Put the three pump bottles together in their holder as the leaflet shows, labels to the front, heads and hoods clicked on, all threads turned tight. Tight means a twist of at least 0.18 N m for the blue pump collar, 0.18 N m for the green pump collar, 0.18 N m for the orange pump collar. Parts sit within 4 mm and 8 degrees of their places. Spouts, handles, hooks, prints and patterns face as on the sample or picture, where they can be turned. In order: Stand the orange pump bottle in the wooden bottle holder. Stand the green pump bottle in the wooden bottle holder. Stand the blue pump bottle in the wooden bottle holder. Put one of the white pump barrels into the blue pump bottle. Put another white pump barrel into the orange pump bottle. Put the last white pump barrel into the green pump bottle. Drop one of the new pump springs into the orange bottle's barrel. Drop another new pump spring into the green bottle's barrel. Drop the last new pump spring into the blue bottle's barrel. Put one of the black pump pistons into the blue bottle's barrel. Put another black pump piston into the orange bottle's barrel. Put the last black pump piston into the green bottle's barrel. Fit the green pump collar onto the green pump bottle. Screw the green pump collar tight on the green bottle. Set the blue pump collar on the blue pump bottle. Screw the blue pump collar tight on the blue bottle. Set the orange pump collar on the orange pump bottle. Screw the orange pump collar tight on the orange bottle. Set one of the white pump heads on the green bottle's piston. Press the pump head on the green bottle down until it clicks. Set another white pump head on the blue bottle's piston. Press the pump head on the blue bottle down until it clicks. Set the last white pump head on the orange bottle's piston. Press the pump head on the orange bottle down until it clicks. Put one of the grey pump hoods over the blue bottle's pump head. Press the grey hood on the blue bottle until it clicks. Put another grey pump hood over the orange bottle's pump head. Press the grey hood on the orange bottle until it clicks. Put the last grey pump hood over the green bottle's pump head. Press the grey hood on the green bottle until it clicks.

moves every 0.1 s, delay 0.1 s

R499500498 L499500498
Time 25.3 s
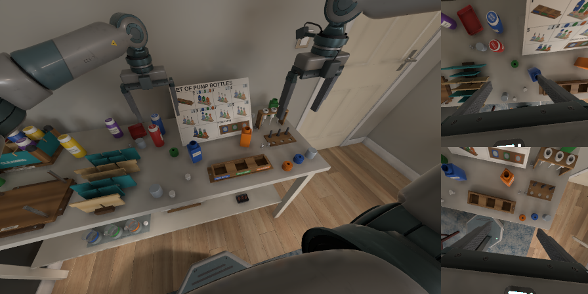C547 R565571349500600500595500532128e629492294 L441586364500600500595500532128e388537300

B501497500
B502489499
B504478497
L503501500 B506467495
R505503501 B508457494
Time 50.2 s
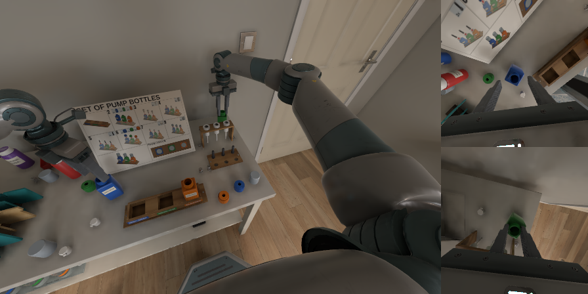C548 R504622418500600500592500539033e562548348 L393613312500600500596500471073e343551239

R496472491500502500500
R495456487500505500500
R493443481500507500500
R489435474500509500500
R485434466499510500500e478469496
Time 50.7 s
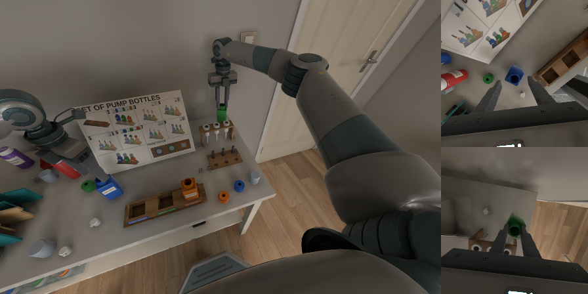C548 R503608415500600500595500532033e563542348 L393613312500600500596500471073e343551239

R481436460499511500500
R477443453499512500500
R474450447500513500500
R472461442500514500500
R469471437499515500500
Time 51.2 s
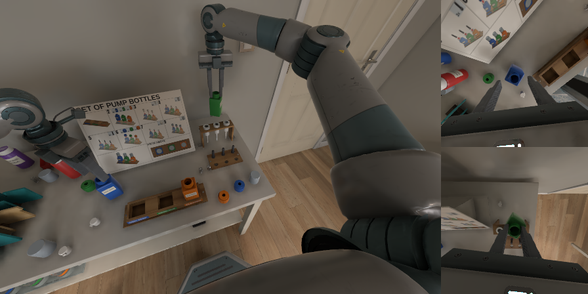C548 R495584400500600501599500517033e565527345 L393612312500600500596500471073e343551239

R467482434499515500500
R466491431499516500500
R465498430499516500500
R465504429499516501500e475497500
R466507429499516501500e473498500
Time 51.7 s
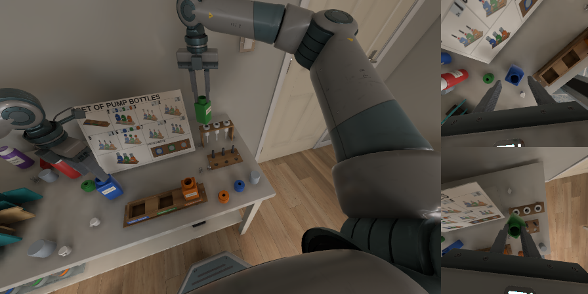C548 R481578375500600501600500496033e564520344 L393612312500600500596500471073e343551239

R466510429499517501500
R467511429499517500500
R467512429499518500500
R468513428499518500500
R469513428499519501500
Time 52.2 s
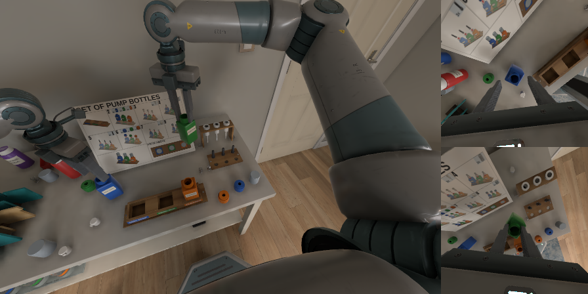C548 R468582348500600501596500474033e556516342 L393612312500600500596500471073e343551239

R469513428499519501500
R470512428499520501500e455497493
R471513428499521500500e452497491
R472513428499521500500
R474515431500521500500
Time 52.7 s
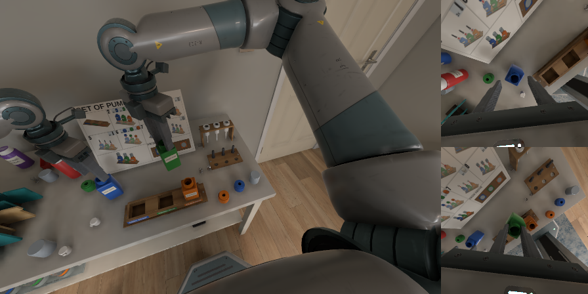C548 R456587321500600500586500449033e541512339 L393612312500600500596500471073e344551240

R477519436500520501500
R483525449500518501500
R491531466499514501500
R498534483499509500500
R503534495499505500500
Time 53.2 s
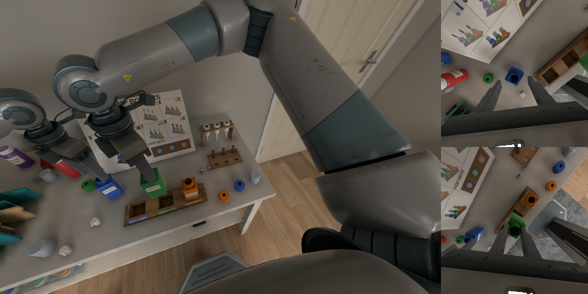C548 R448595301500600500571500430033e525510334 L393613312500600500596500471073e344551240

R504527500
hold
R502508499
hold
hold
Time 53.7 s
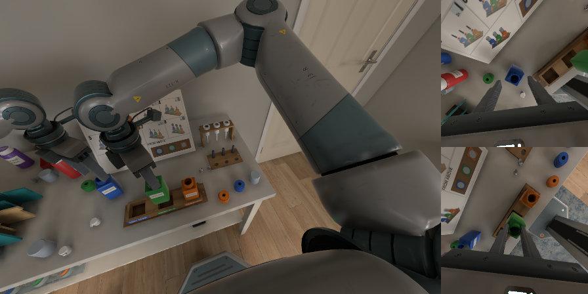C548 R449604300500600500569500428033e523515336 L393612312500600500596500471073e344551240

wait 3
R502500499
hold
hold
R502500499
hold
hold
R501500499
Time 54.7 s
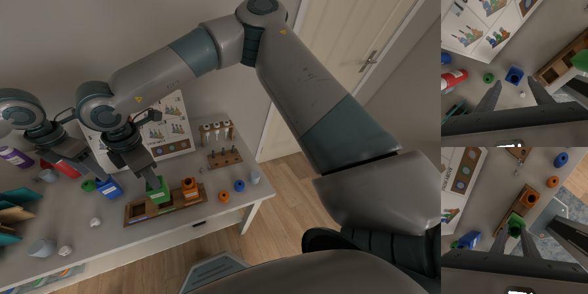C548 R449604301500600500569500428033e523515336 L393612312500600500596500471073e344551240

hold
R501503499 L502502499
R501510499e499512504 L502508500
R501517499501500501500e498516505 L502515500
R501521499 L502518501
R501522499 L502519500
R502522498 L502517500
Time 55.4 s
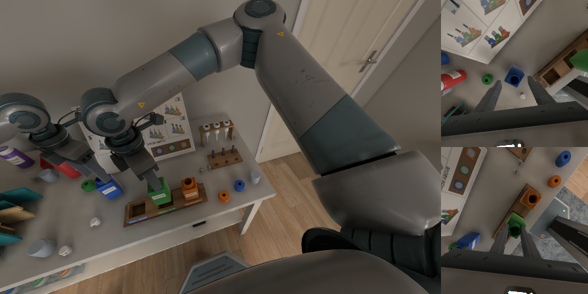C548 R449608301500600500569500428033e522517336 L393616312500600500596500471073e344553240

R502522498 L502514499
R501522498
R501521498 L502504499
R501519498
R501515499
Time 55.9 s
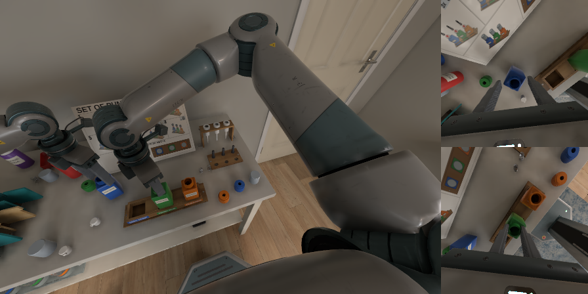C548 R449616301500600500569501428033e521522337 L393621312500600500596500471073e344555240

hold
hold
hold
hold
R501501499500500500523 L501500499500500500460
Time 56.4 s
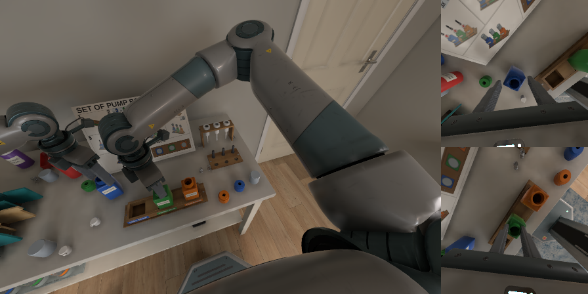C548 R449620301500600500569501428033e520524338 L393621312500600500596500471073e344555240

L501500499500500500460
L501500499500500500460
L502500499500500500488
R501500498
hold
R501499498
R501490499
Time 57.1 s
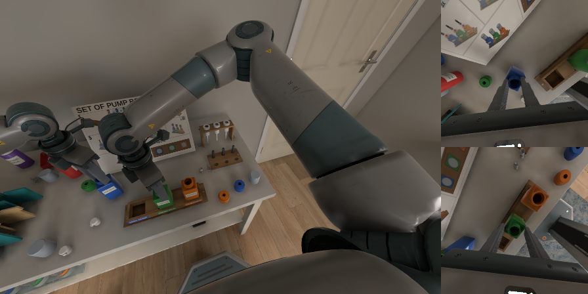C548 R449620301500600500569500428056e520525338 L393621312500600500596500471033e344555240

R502479500 L502499499
R506468508500502500500 L503493498500501500500
R511461518500504500500 L504484497
R519463533500506500500e539488509 L511472492500504501500
R526468546500507500500e546493511 L519463487500506501500
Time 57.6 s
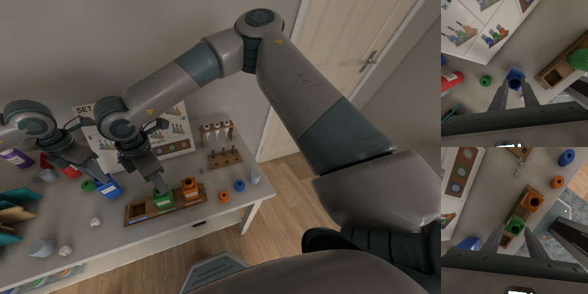C548 R451610304500600500568500426056e524520338 L394618312500600500595500470033e344555240

R531475556500507500500e551499513 L529456479500508500500
R533479561500508500500 L536453474500510500500
R534481563500508500500 L540453469499511500500
R534483562500508500500 L542454467499512500500e509475519
R534484563500507500500 L542459466499512500500
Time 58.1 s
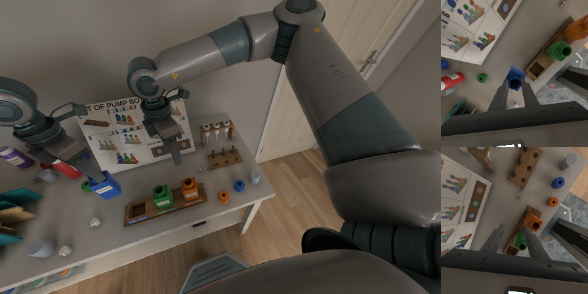C548 R462601326500600500560500420056e543515341 L405602303500600501591501459033e344547242

R534485563501507500500 L542466466499511499500
R535487564501507500500 L542481470499511499500
R535489564501508500500 L541498476499510499500
R535492565500508499500e520514504 L534516485500508500500
R535495565500507499500e514515504 L525527493500506500500
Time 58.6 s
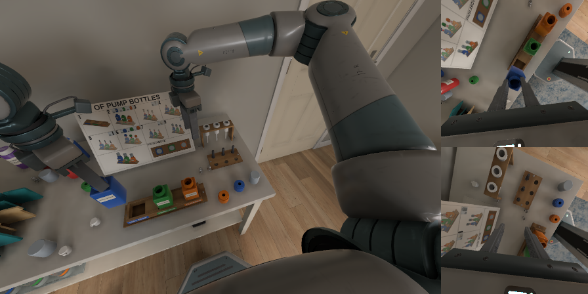C548 R475595352499600500552500414056e560517343 L420593292500600500584500446033e348539248

R535500565501507499500e509517505 L516531498
R534505563501507500500e506521506 L510528501
R535513561501507500500 L506520500
R534522556501507500500 L504511500
R531530544501506500500
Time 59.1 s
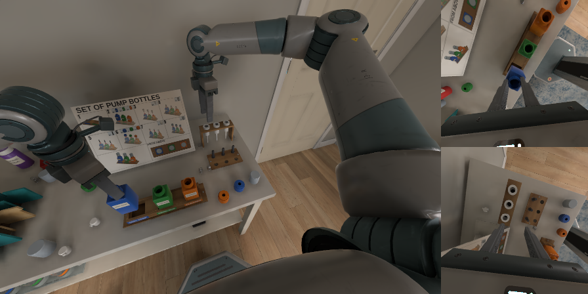C548 R489597379500600499543499410056e570522343 L425603292500600500582500443033e350544253

R525536530
R518535518
R513531510
R508521504
R505512501
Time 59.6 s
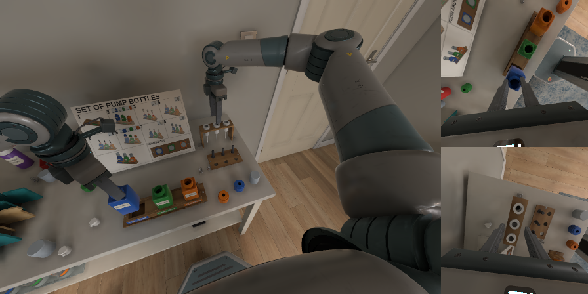C548 R496609388500600500540500408056e574530345 L425603292500600500582500443033e350544253

hold
R501502498500501500500
hold
hold
hold
hold
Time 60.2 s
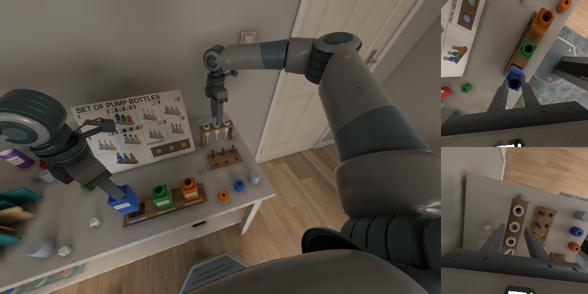C548 R497610388500600500539500408056e574530345 L425603292500600500582500443033e350544253

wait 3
R500508498 L502507499
R499516498 L502514500500500499500
R499521497 L502520501
R499521498 L501522501
R500514498 L501523500
R500508498 L502522499
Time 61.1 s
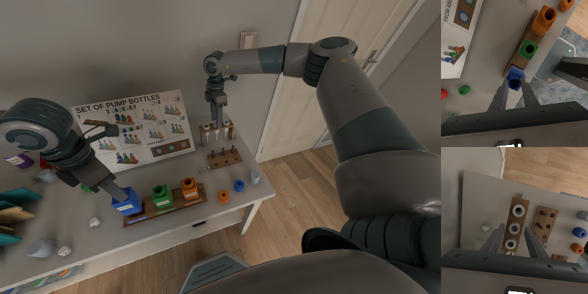C548 R496615388500600500539500408056e574533346 L425608292501600500582500443033e349548253

L502522499e501515503
Re482508504 L502522499
L501520499
L501516499
L501511498
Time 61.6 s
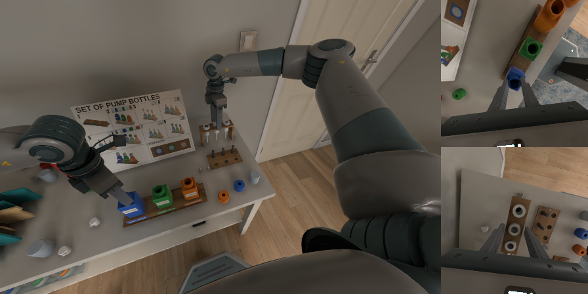C548 R496617387500600500539500408056e573534346 L425617293501600500582499443033e349552253

hold
hold
hold
R501500499500499500472 L502501499500500500510
hold
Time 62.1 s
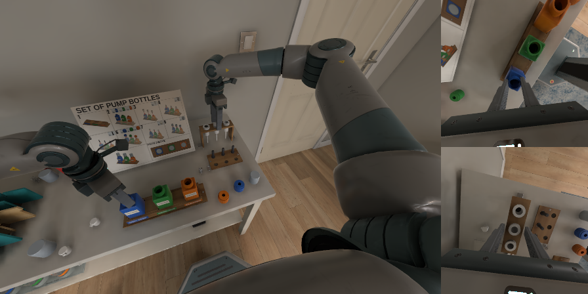C548 R496618387500600500539500408056e573533346 L425619293501600500582500443033e349554253

hold
hold
R501499498 L501498498
R501492498501500500495 L501489498500499500500
R501483498 L498477498500497500500
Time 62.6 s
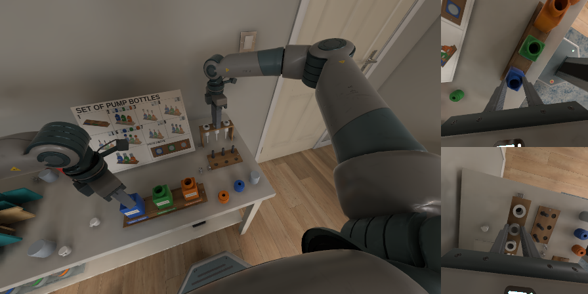C548 R496617387500600500540500408032e573533346 L425619293501600500582500443043e349554253

R501469498 L490466496500492500500
R501457498 L478461494500486500500
R500448499 L462468492500481500500
R500443498 L449479491500477500500
R498443496 L441494492500476500500
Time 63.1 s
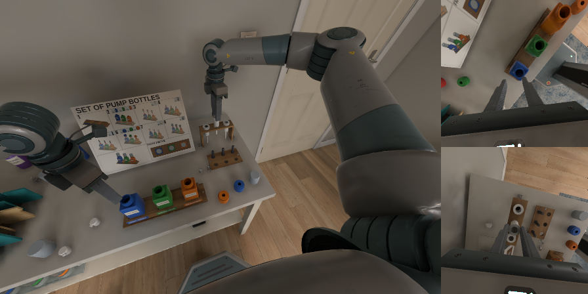C548 R496604388500600501540501408032e574528344 L417607291501600500590500456043e346548246

R495444492e477479497 L437505494499475500500
R487450481 L437513495499475501500
R478456469 L437517496500475501500e490511458
R469464457 L438519495500475501500e493510464
R463470449 L439518496500474501500e495507468
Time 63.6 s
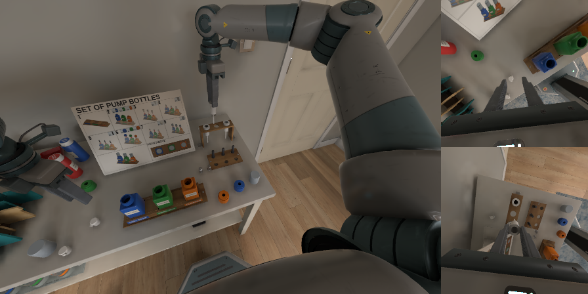C548 R492584382500600501540501408032e572517342 L393610290501600500599499488043e339550223

R459475444499500500500 L441517495500475501500
R457478443 L444515496500476501500
R457481442 L454511496500480501500
R457483441 L465508497501485501500
R457484441 L480504497501491501500
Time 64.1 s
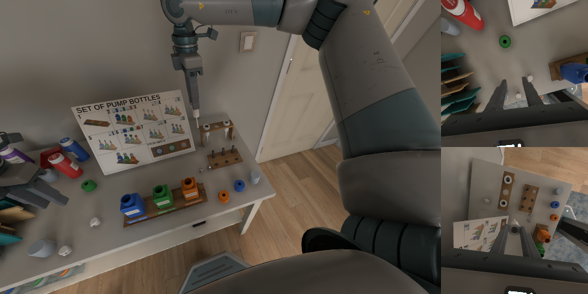C548 R474573359500600501540500408032e560506339 L370616288501600500598499521043e337552206

R457485441e450490493
R456486441e449490491 L497500499
R456487441e447491489
R456490440e447494488
R456491440
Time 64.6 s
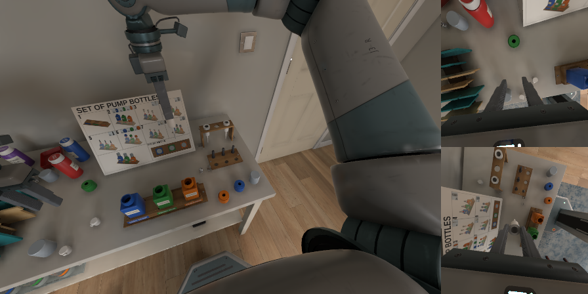C548 R458568339500600500539500408032e547500335 L367617288500600500597500525043e337553205

R456494439
R456496439
R457500439
R457504439
R458509440
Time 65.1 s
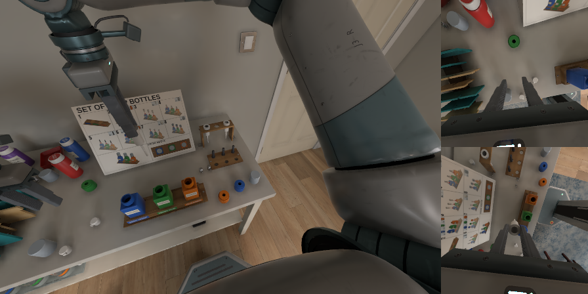C548 R441566316501600500540500408032e528495327 L368617288500600500597500525043e337553205

R459514441e445510479
R463522445
R470529452
R482536466499501501500
R493539481
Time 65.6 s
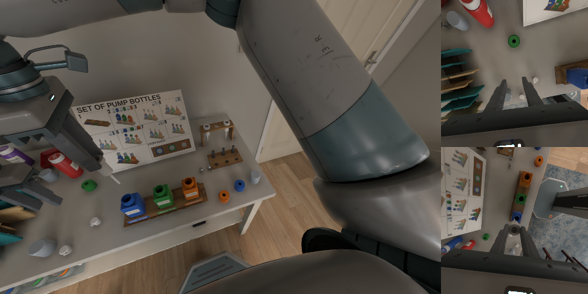C548 R425575294501600500539500408032e507496317 L368617288500600500597500525043e338553205

R502537493
R506531499
R506521500
hold
hold
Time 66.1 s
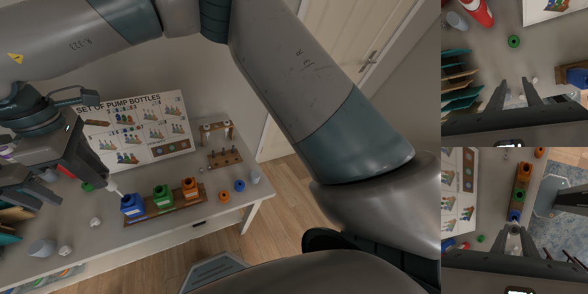C548 R425586293500600499539499408032e505501319 L368616288500600500597500525043e338552205

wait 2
R501500499
R501501499
R501503499501500500500
R501508499
R502520499
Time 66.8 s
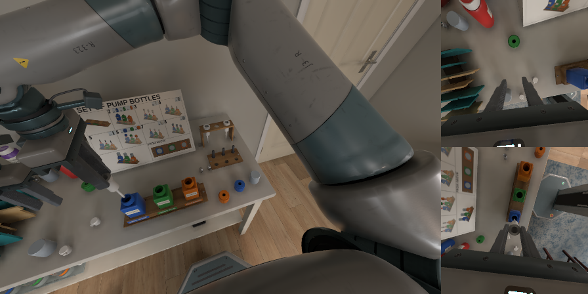C548 R425587293500600500539500408032e505501319 L368617288500600500597500525043e338552205

R502531499501500500500
R502538499
R501540499
R501537499
R501533498e492526508
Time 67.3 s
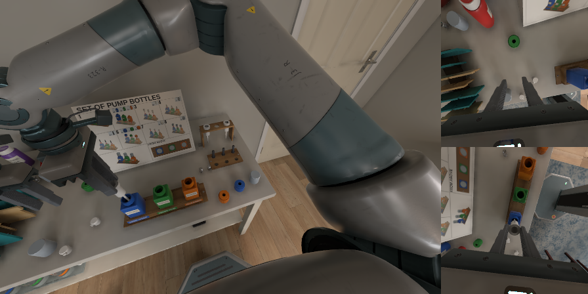C548 R426599293501600501539500408032e502507321 L368617288500600500597500525043e338552205

R502530498
R502527498
R501527499
R501525499
R501522499
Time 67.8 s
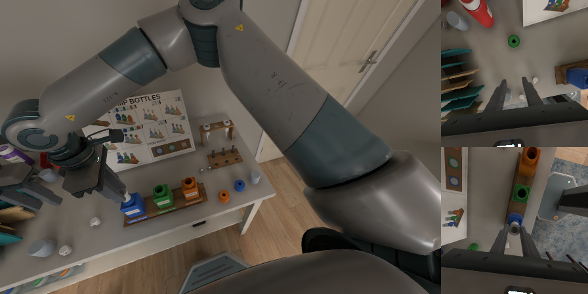C548 R426609293500600501539501408032e500511322 L368616288500600500597500525043e338552205

R501516499
R501510498
hold
hold
hold
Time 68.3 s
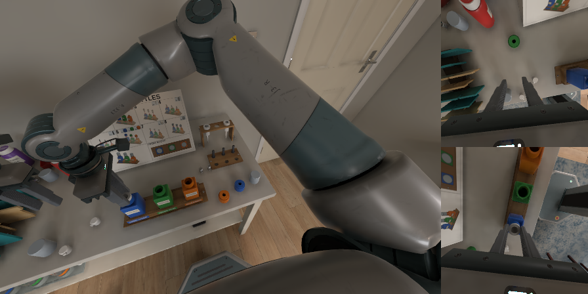C548 R426615293500600501539500408032e498515322 L368616288500600500597500525043e338552205

R501501499500500500510 L502500499500500500513
hold
hold
L501500499
R502498499
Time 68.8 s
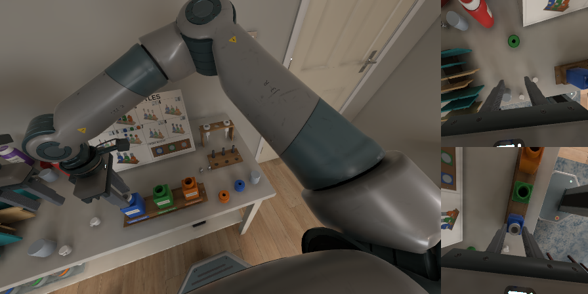C548 R426615293501600501539500408042e498515322 L368616288500600500597500525056e338552205

R503490499
R506479499 L503500500
R517467501 L511498506
R531460502500501500500 L522497514
R546458505 L537494525
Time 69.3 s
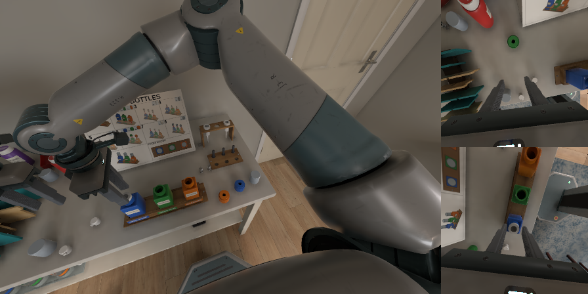C548 R428609294500600501539500408042e501512323 L369616289500600500597500525056e338552206

R556459506e553477519 L550492533
R561462506499501500500e558479519 L558490539500501500500
R564465507 L562489541
R565467506 L564489542500501500500
R566468506 L564488543
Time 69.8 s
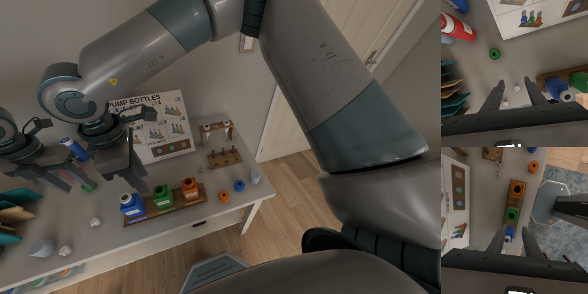C548 R452592297500600500538500407042e526498328 L390613304500600500597500524056e341552232

R567469505500501499500 L564487544
R567470505e570493510 L564487544e537492580
R567470505e571495507 L564487545
R567470505e573498505 L563487545
R567469505e575501503 L562486545
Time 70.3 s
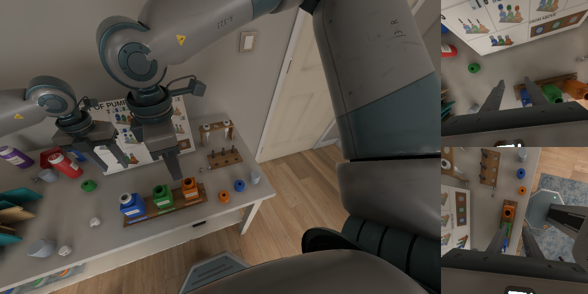C548 R474581299500600501537501407042e547491329 L412608320500600500597500524056e351549255

R567469505e576505500 L562486546501501500500
R567470505e576508497 L561486546
R567470505e576512494 L561486546
R567472506e576517492 L561486546
R567473507500501500500e575521489 L561486547
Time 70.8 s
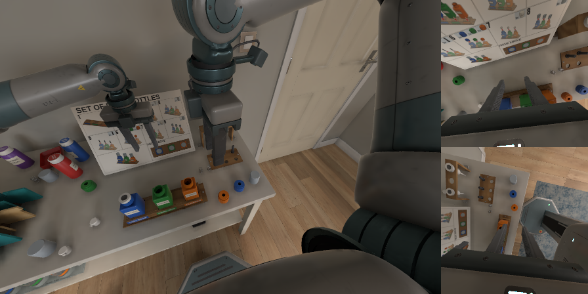C548 R500569302500600501537501407042e577489326 L434603338500600500597500523056e369544279

R566476508e572525488 L561487547
R562478507e565527487 L560488547
R551482506e550525490 L560490546
R538485504e534521494 L560492546
R522490501e517515500 L559494546
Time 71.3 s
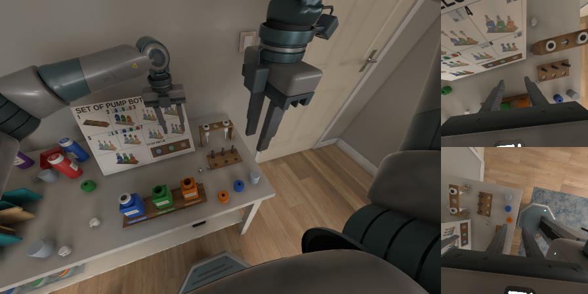C548 R523561305499600500536501407042e606495318 L457598357500600499597500523056e392540296

Re504511505 L558498546
L555504545
R500499498 L550513542501501500500
L538523535
L524531526
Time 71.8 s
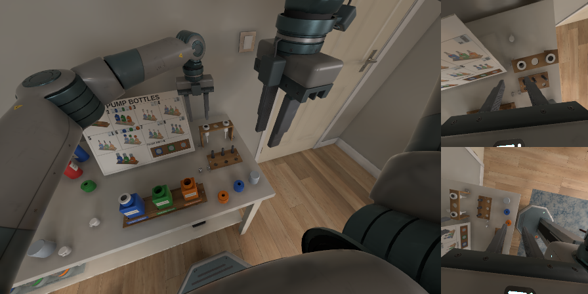C548 R527559306500600500536500407042e612497315 L479599376500600499597501523056e422539307

L510533518
L502531511
L499522505
hold
L499505499
